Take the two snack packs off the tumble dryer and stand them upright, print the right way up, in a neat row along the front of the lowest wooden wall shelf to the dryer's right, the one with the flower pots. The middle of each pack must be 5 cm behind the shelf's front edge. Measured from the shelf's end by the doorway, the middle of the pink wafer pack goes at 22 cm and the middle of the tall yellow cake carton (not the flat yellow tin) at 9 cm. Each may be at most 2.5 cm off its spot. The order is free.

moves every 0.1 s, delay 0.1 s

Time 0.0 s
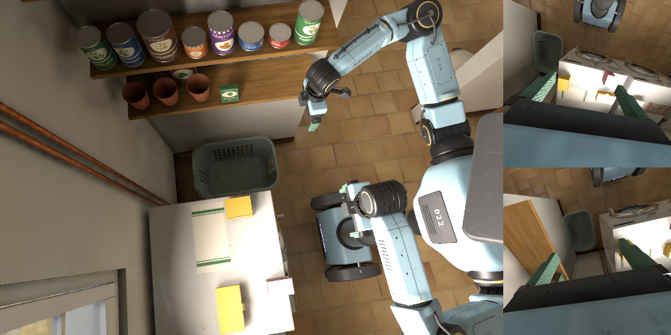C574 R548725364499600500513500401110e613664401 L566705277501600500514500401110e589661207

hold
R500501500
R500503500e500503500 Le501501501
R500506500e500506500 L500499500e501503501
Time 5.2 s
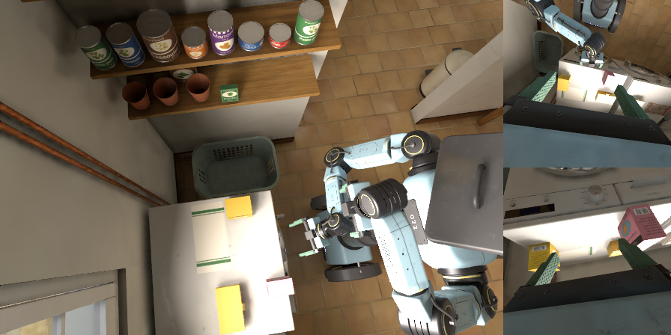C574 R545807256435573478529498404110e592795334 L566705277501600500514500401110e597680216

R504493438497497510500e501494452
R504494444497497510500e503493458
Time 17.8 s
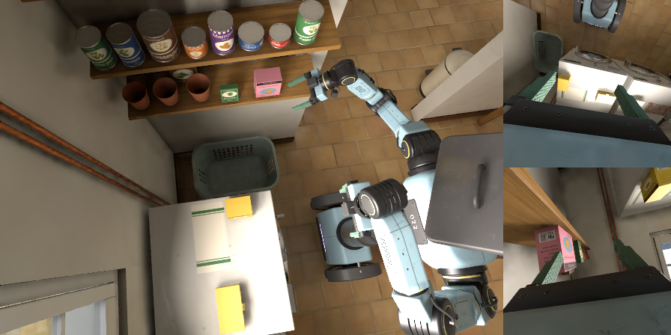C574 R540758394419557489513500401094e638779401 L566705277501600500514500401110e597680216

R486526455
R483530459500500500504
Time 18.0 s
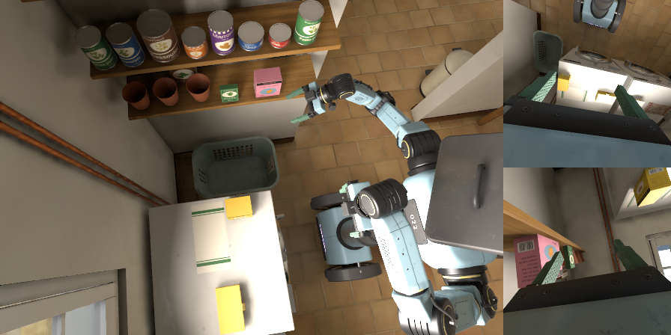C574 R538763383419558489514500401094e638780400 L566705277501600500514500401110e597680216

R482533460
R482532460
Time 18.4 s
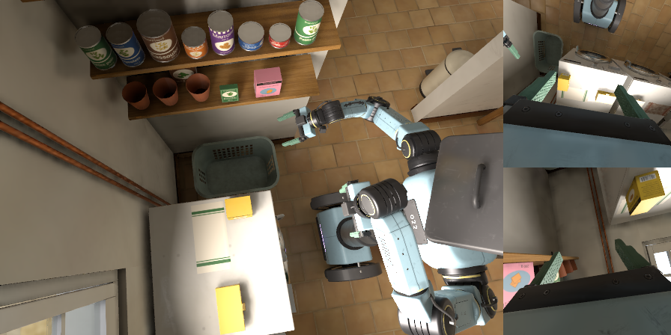C574 R530776365419558489513501401098e633785395 L566705277501600500514500401110e597680216

R483527456
R483525454500500500500
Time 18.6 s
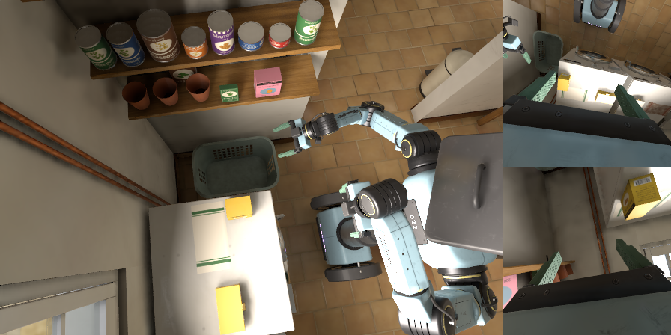C574 R526783356419558489514500401101e629788391 L566705277501600500514500401110e597680216

R484523454
R485522453500500500504
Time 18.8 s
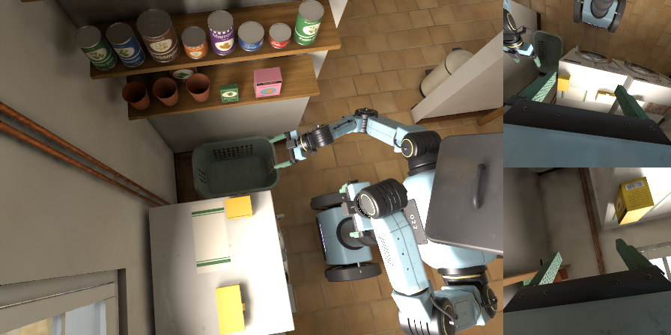C574 R522788346419558489514500401101e623792385 L566705277501600500514500401110e597680216

R485522453
R484522453
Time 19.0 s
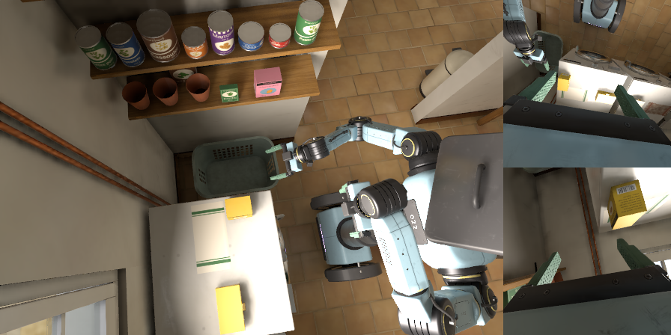C574 R518794333419558489513500401105e617798373 L566705277501600500514500401110e597680216

R484522452
R485522453500500500504
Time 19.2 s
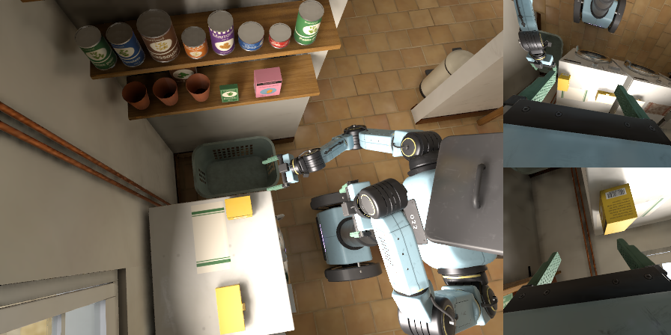C574 R515798325419558489514500401105e615800368 L566705277501600500514500401110e597680216

R486521454
R486520457
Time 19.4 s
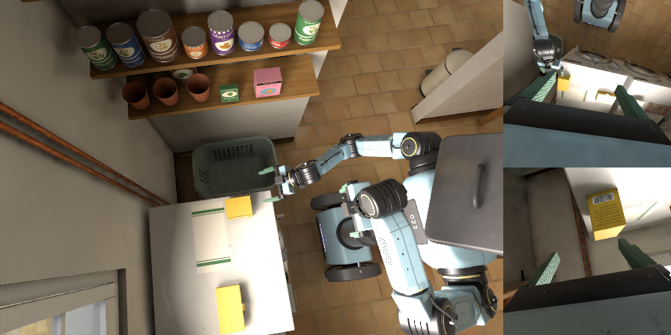C574 R511803315419558489513501401109e612802360 L566705277501600500514500401110e597680216

R490515468
R494510480
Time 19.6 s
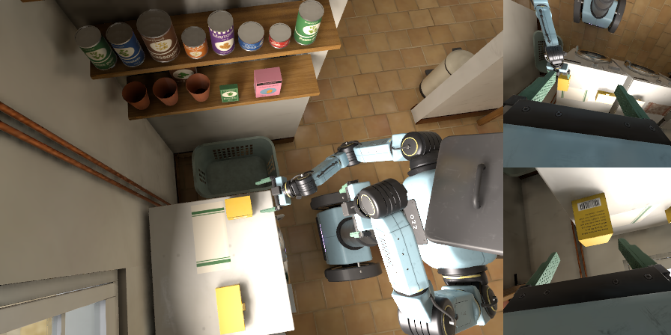C574 R507808303419558489514501401109e608803349 L566705277501600500514500401110e597680216

R497505491
hold
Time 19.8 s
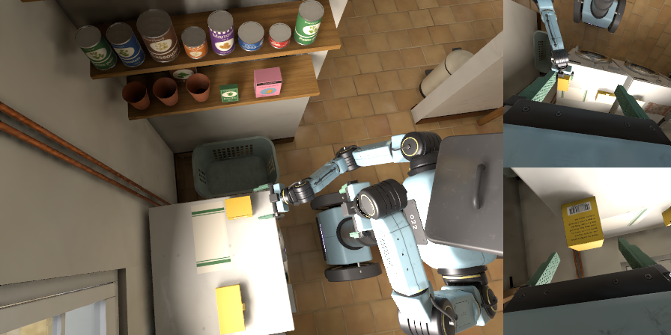C574 R506810300419558489513501401109e608803347 L566705277501600500514500401110e597680216

hold
hold
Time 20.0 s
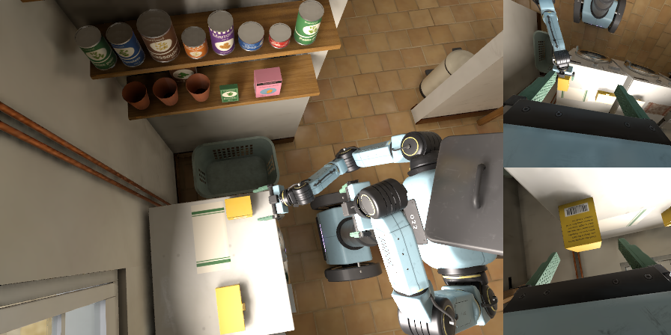C574 R506810299419558489514501401109e608803347 L566705277501600500514500401110e597680216

hold
hold
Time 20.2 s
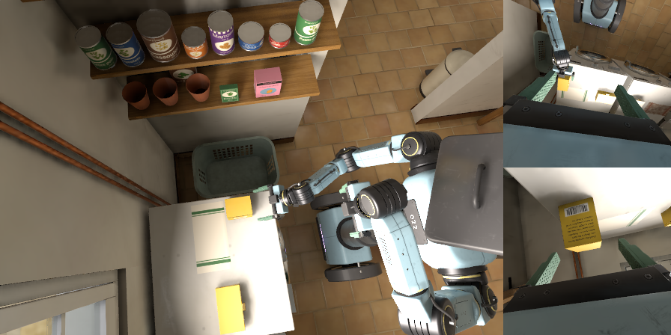C574 R506810299419558489514500401109e608803347 L566705277501600500514500401110e597680216

hold
R500500501
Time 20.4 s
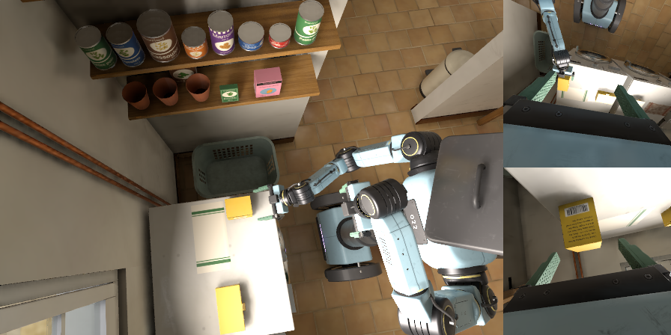C574 R506810300419558489514500401109e608803347 L566705277501600500514500401110e597680216

hold
hold
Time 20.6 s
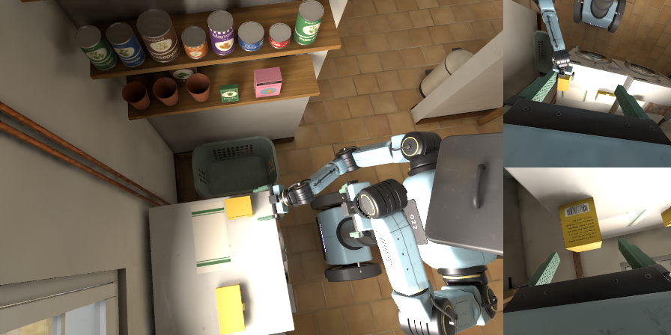C574 R506810300419558489514500401109e608803347 L566705277501600501514500401110e597680216

hold
R495505503
